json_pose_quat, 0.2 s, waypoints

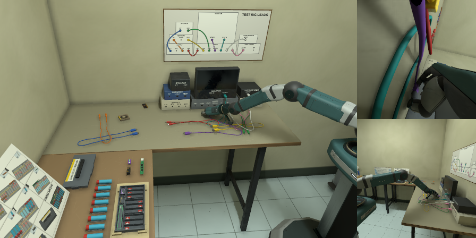R 565 -660 824, -3 -85 -53, 100 -5 3, 7, tips 18 31 106, 18 62 108, 6 44 64. Base. Camera 948 757 1633, -11 -85 -51, -99 12 2
{"arm": {"position": [0.565, -0.660, 0.824], "rotation": [0.342, 0.639, 0.598, -0.343], "gripper": 0.007, "thumb": [0.018, 0.031, 0.106], "index": [0.018, 0.062, 0.108], "middle": [0.006, 0.044, 0.064]}, "base": [0.000, 0.000, 0.000]}

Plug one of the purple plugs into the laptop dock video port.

{"arm": {"rotation": [0.343, 0.639, 0.597, -0.343], "gripper": 0.000, "thumb": [0.018, 0.033, 0.105], "index": [0.018, 0.057, 0.107], "middle": [0.006, 0.045, 0.064]}, "base": [0.000, 0.000, -0.001]}
